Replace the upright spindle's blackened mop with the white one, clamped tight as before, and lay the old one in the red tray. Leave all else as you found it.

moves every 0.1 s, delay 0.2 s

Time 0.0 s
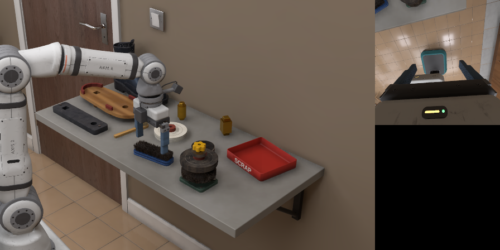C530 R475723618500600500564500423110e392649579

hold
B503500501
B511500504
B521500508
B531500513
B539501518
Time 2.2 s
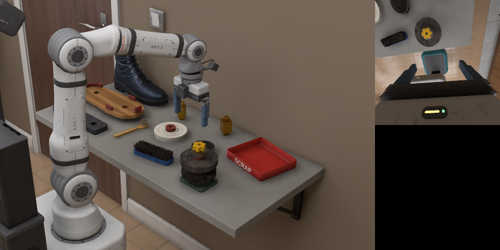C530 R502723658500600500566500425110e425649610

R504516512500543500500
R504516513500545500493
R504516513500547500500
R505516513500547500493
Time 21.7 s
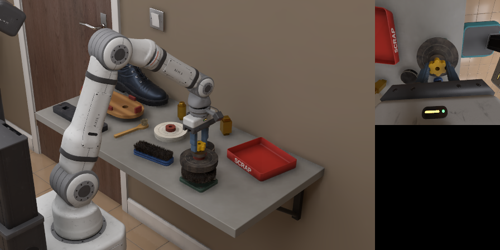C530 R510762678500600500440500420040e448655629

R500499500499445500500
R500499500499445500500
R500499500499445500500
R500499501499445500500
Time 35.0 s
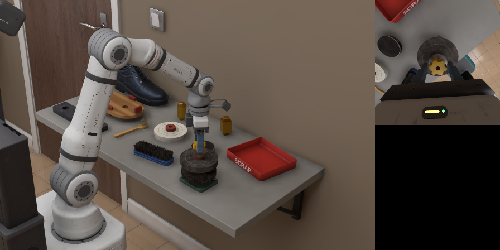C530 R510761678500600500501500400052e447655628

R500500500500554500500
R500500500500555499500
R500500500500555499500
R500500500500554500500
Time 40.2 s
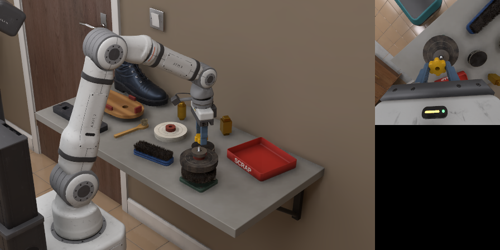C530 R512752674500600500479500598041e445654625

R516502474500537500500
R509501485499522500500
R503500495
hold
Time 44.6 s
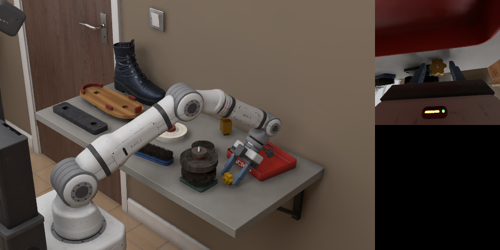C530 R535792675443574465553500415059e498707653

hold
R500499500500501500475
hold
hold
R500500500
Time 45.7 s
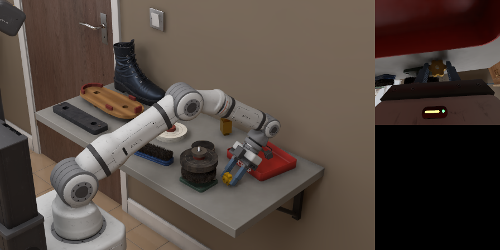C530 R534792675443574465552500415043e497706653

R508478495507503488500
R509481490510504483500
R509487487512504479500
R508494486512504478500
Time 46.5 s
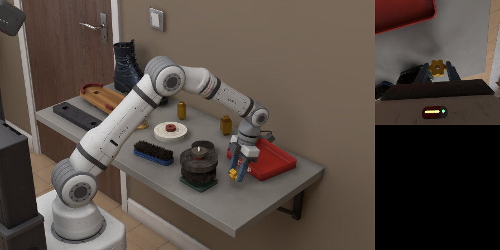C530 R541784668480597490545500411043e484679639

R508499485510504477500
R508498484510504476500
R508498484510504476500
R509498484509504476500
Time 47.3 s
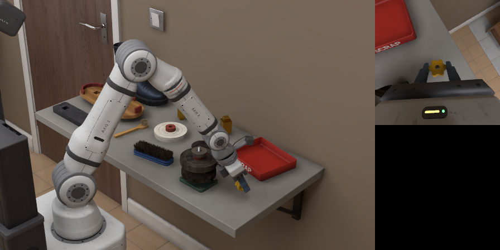C530 R548784654547587517535500406043e465661624

R504515492505502484500
R502515497503501489500
R501510500
R501504500501500498500
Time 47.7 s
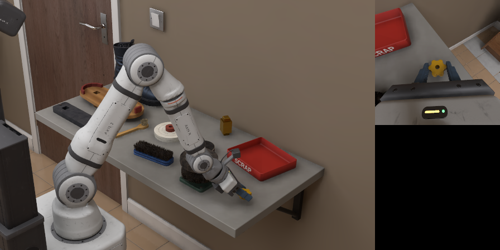C530 R550789649568569523532500405043e470664623

hold
hold
hold
R500501500
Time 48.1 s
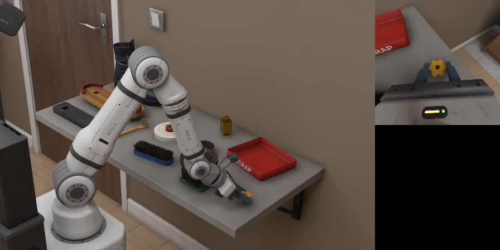C530 R550791649571567524532500405043e474666624

R500503500
R500505500
R500505500
R500504500
R500504500
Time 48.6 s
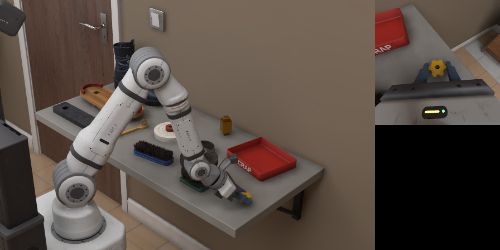C530 R550792649571567524532500405043e475667624

R500500500
hold
hold
hold
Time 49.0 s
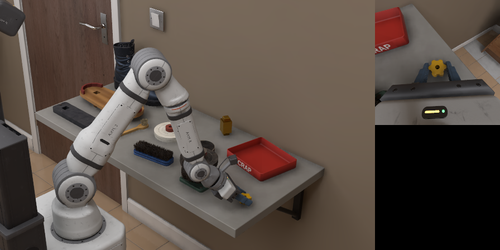C530 R550793649571566524532500405043e475668625

hold
hold
R500500500500500500519
hold
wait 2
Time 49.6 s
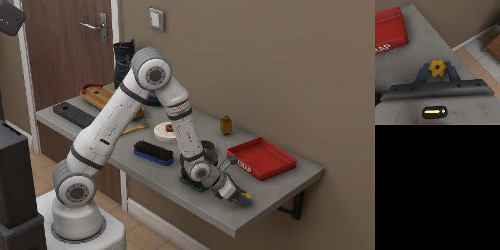C530 R550793649571567524532500405049e475668625

hold
hold
R499495500499500502500
R499487500498500506500
R498476500497500511500
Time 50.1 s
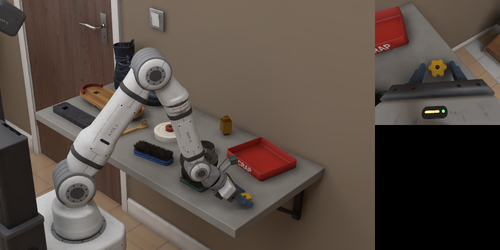C530 R550793649571567524532500405062e475668625

R498464499495500516500
R497455498493500520500
R496450498493500522500
R492450501493500522500
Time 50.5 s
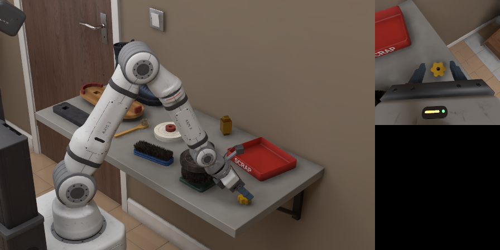C530 R549783649560577520532500405062e465661621

R486453506493498522500
R478462514493495520503
R469476524494492516500
R461489531495490513505
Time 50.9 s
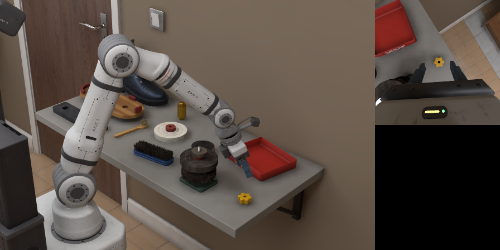C530 R545762650533594511533500406062e454655618

R457496535495489510500
R457500536496488508500
R457501536496488508500
R461504532496489507504
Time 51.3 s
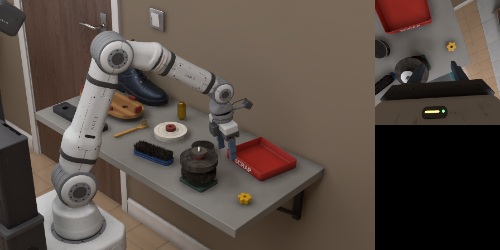C530 R530755662513599506545499411067e449654621

R468509526497491506500
R477516518498493505500
R486522511499496503500
R493522506
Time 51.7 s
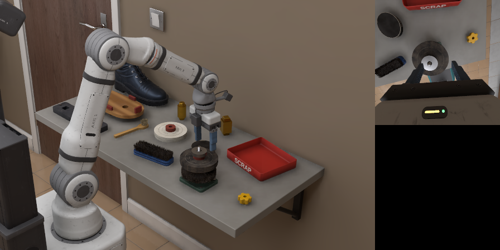C530 R513757675503600501559499419071e446654626

R497518502500499500500
R500511500500499500472
hold
hold
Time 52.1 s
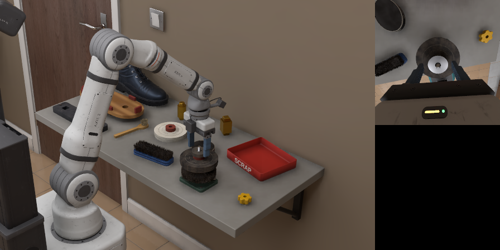C530 R509765678500600500562500422071e449656630

hold
hold
R499500500
hold
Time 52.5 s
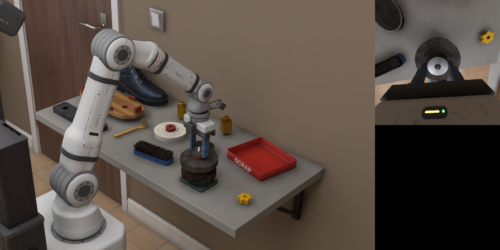C530 R510766678500600500563500422051e449656630

hold
R499500500500500500490
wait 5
R499491500
R500481500
R502471500
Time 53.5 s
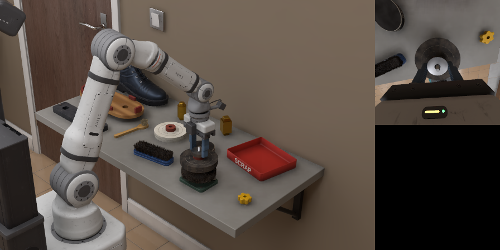C530 R510766678500600500563500422051e449656630

R506469500
R517476498
R530486496
R543496495500501501500
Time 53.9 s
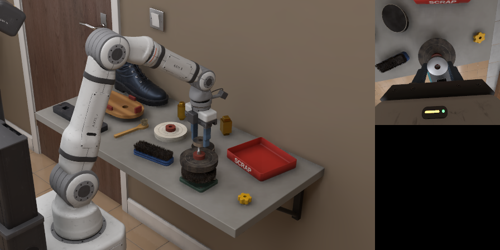C530 R511755678500600500563500422051e446655627

R551503494
R553508493
R551513493
R541525495
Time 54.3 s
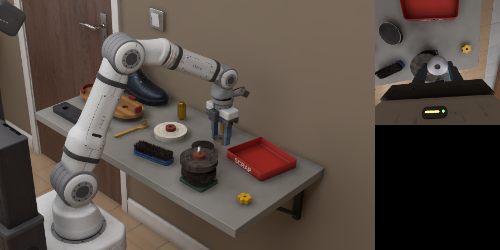C530 R530754676499600500562501421051e456659630

R529538497
R514548498
R504552499
R499553500
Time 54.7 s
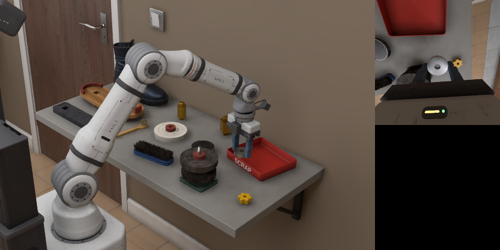C530 R546766674499600500562501421051e471668634

R499549500
R499539500
R499527500
R499516500
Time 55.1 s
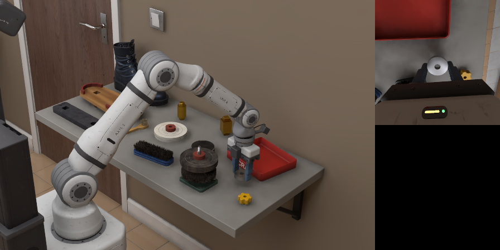C530 R547788674499600500562500421051e479675638

R500510499
R500504499
hold
hold
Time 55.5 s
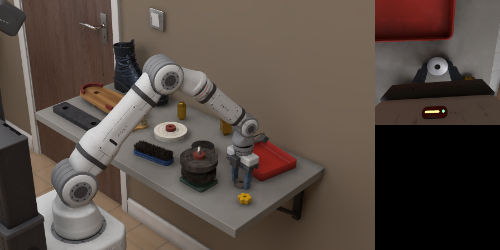C530 R546795674500600500562500421051e483679640

R500500500
hold
hold
hold
R500499500
hold
hold
hold
R500500500500500500520
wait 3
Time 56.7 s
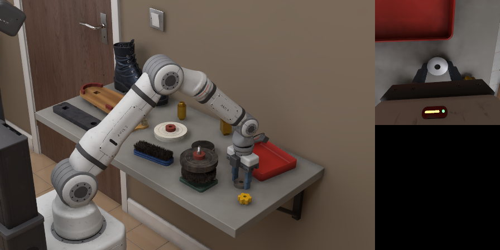C530 R546795674500600500562500421051e483679640

hold
hold
R500498500
R500492500
R500483500
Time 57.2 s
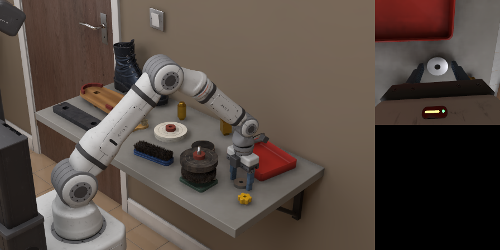C530 R547795674500600500562500421071e483679640

R499470500
R500458500
R500451499
R499450499
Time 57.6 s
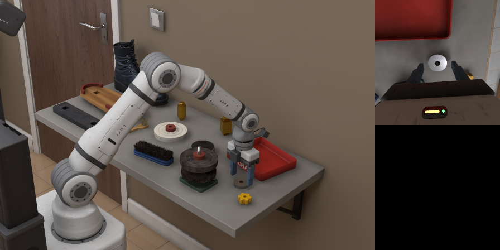C530 R546788674500600500562500421071e480676638

R495451501
R489454502500500500497
R477464503
R465476504
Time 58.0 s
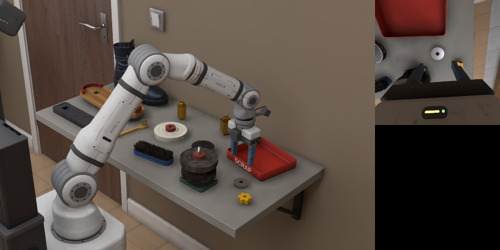C530 R546767674500600500562500421071e472668634

R455488506500500500496
R451496506500500500493
R451501506
R454504505
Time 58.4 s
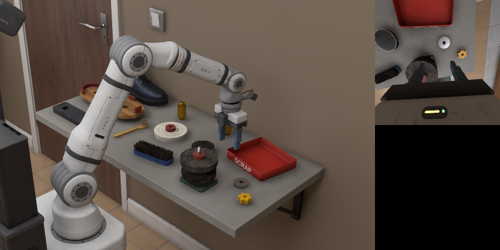C530 R532756676500600500562500421064e459660631

R464512504
R476520503
R488526501
R496527500500500501497
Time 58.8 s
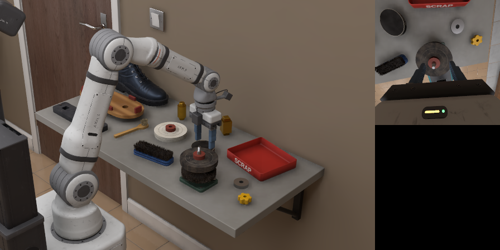C530 R513758678501600500562500421061e448655628

R499521500500500501497
R500514500
R500506500500500500473
hold
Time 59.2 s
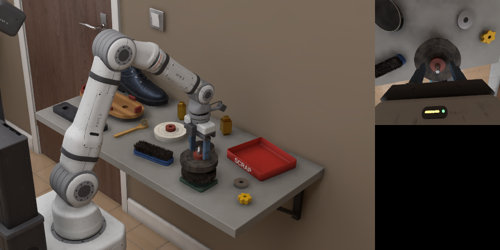C530 R510768678500600500562500421058e450657631

hold
hold
hold
hold
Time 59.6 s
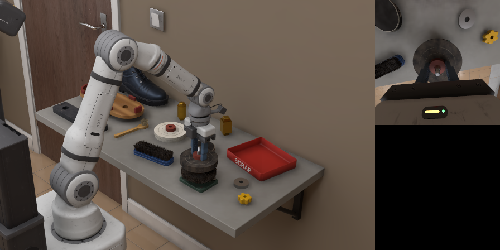C530 R510770678500600500562500421039e451657631

R500500500500500500490
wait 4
R500491500
R500483500
R500475500
R500472500
R500470500
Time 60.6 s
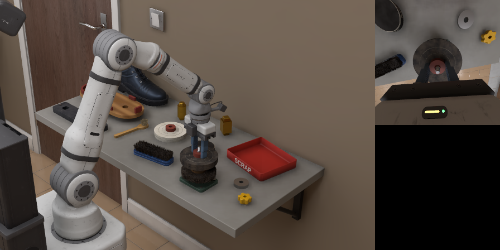C530 R510767678500600500562500421039e450656630

R501469501
R505470503
R511473506500499500500
R522485512500498500500
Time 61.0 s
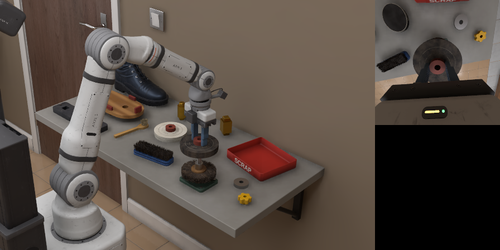C530 R510754678500600500562500421039e445654627

R533498519500497500500
R542506523500497500500
R545508525500497499500
R546508525500497499500
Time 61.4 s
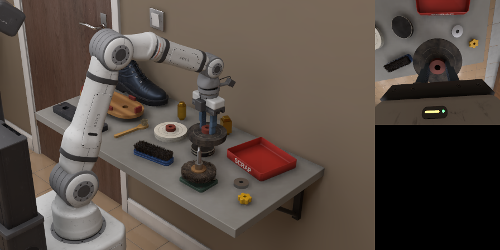C530 R519747683499600500564500423039e450657630

R546508526500497499500
R546509526500497500500
R546509525500497500500
R545511525501497499500
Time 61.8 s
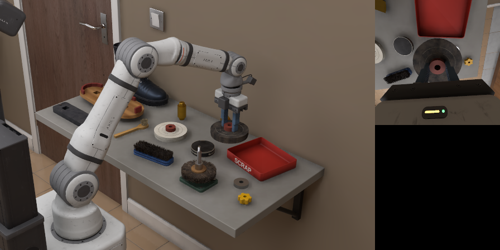C530 R538751694500600500567500426039e467668641

R544515525501497499500
R538522521500497499500
R531531517
R521537512501499499500
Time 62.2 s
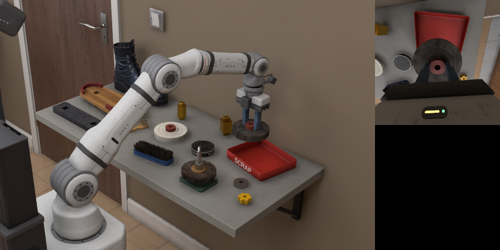C530 R557756705500600500571500429039e483686652

R513540507501499500500
R506533503
R502522501
R499509500
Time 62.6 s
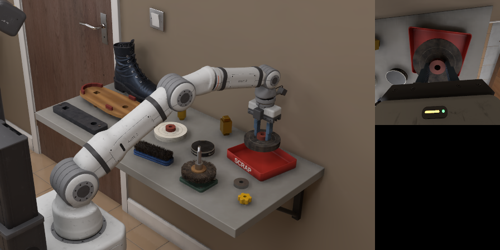C530 R567771711500600500572500431039e492702658

R499502499
hold
hold
hold
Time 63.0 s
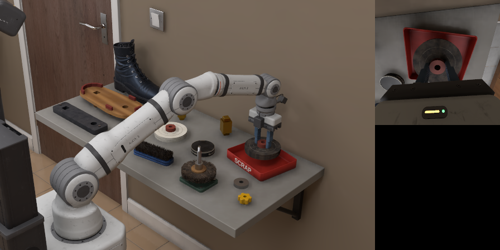C530 R567777711500600500572500431039e493704658

hold
R500508500
R500518500
R499524500
R499522500
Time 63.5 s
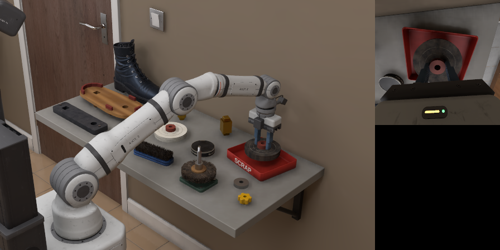C530 R567780711500600500572500431039e493705658

R500516500500500499500
R500511499
hold
hold
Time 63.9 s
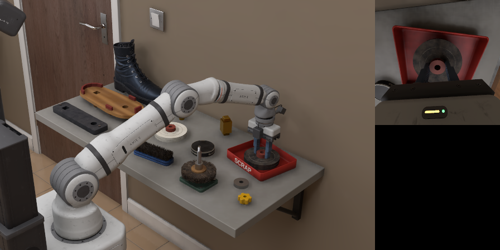C530 R568788711500600500572500431039e494707659

R500503500
hold
R500500500500500500500
hold
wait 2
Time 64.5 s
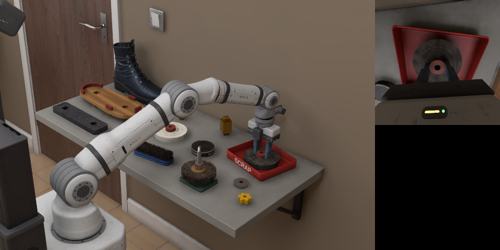C530 R567788711500600500572500431039e494707659

R500499500
hold
hold
hold
R500499500500500500520
R500500500
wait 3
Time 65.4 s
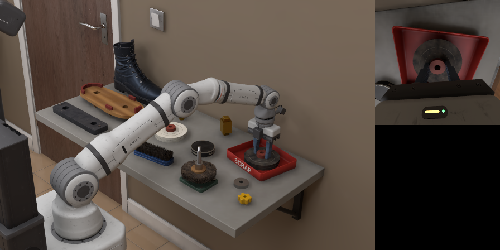C530 R568788711500600500572500431046e494707659

hold
hold
R500495499
R499487499
R498474501
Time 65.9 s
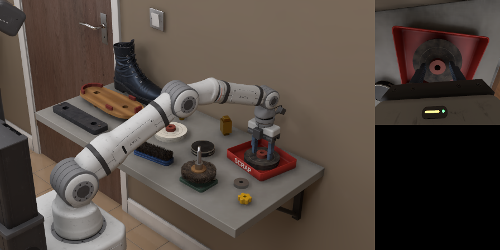C530 R567788711500600500572500431059e494707659

R496461503
R487460508
R474469514
R462482521
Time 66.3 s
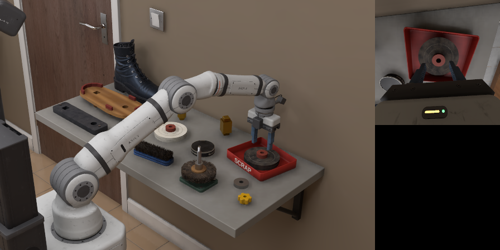C530 R566776712500600500572500431059e492703658

R455492526
R452498528
R451500529500500500503
R451500528
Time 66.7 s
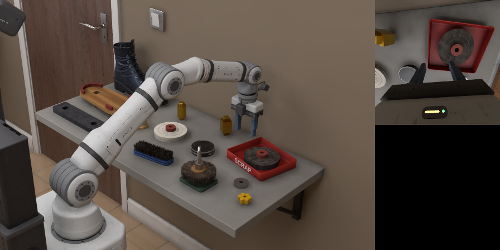C530 R550769721500600500572500431059e483693660

R451500528
R452500528
R451500528
R451499528
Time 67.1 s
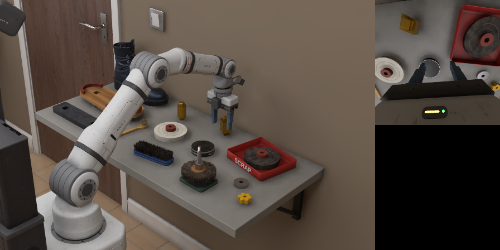C530 R528769733501600500572500431062e471686665

R451499528
R452500528
R452500528
R453501527
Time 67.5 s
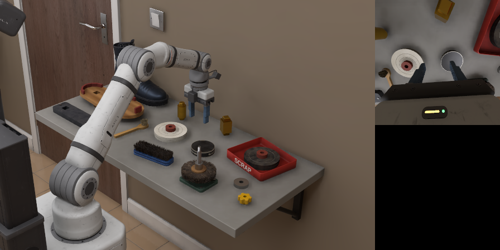C530 R507769745501600500572500431062e461683669

R455503526
R464508521
R475513514
R486517508
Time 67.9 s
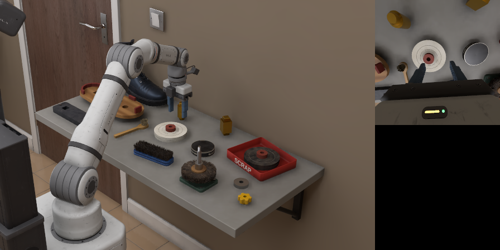C530 R488770756501600500572500431062e452683675

R492519504
R497515502
hold
R500501500
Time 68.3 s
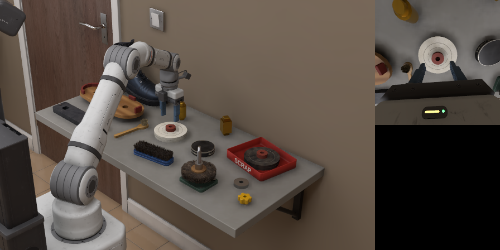C530 R482778759500600500572500431062e449686679

hold
hold
R501504500
R501511500
R502517500
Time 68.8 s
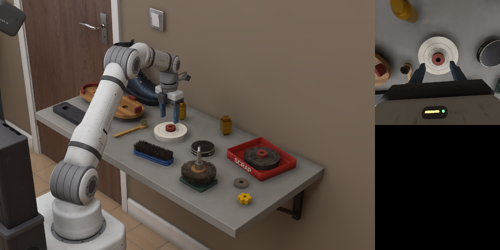C530 R482779759500600500572500431062e449687679

R502520500
R502518499
R501514499
R500508500500499500500
